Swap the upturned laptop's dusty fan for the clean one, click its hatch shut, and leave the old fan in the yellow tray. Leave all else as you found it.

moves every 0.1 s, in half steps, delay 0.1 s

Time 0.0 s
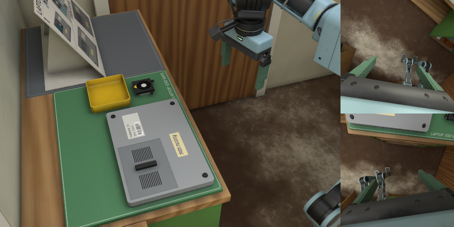C545 R539642426500600500442500581110e556605499 L642634283500600501441500581110e718581273

hold
B505498500
B516493500
B527488500
B531487500
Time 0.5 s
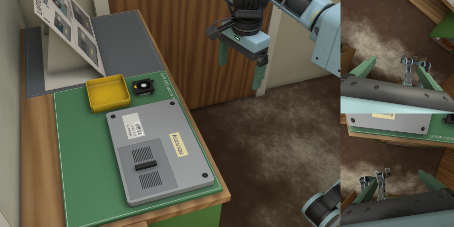C545 R536641425499600500442499581110e553605498 L638634282500600500441499581110e715581273

B524490500
hold
hold
hold
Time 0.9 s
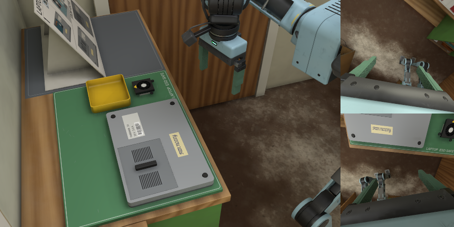C545 R525642423500600501442500581110e542605496 L628634280500600501441500581110e705581270

hold
hold
hold
hold
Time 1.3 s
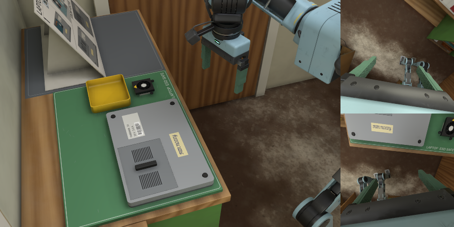C545 R526642423500600501442500581110e543605496 L629634280500600501441500581110e705581270

hold
hold
R484508485500504500493
R465516467500506500480
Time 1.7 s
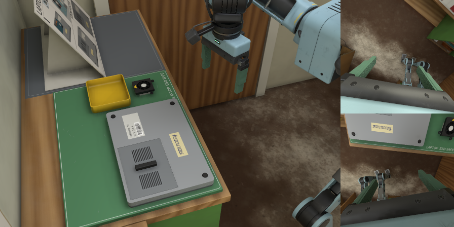C545 R526642423500600500442500581110e543605496 L629634280500600501441500581110e705581270

R449522449500510500500
R435528437499514499486
R427532431499516499500
R424534428499516501487
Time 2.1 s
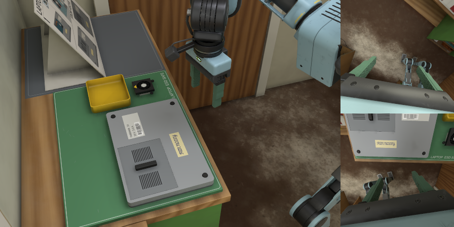C545 R514647412501600501449500586078e540591487 L629634280500600500441500581110e705581270

R424532428499514501500
R424532428499514501486
R424534428499516501500
R424534428497516500488
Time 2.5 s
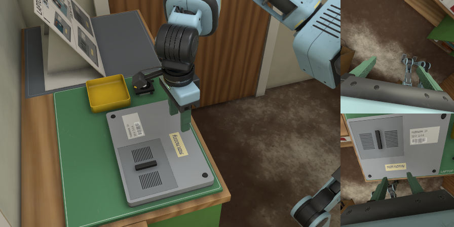C545 R497655397500600501459499591051e532583466 L629634280500600500441500581110e705581270

R428532430497514500500
R434530436499514501495e466532423
R447522451499510501500e470540446
R462516467499508501500e479536468
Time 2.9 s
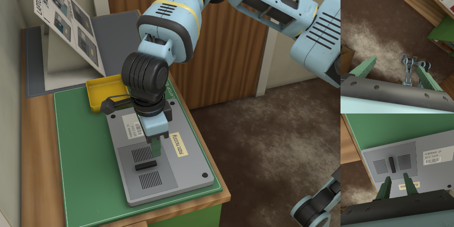C545 R483662382501600501468500595034e524586447 L629634280500600500441500581110e705581270

R480508483
R495502494
hold
hold
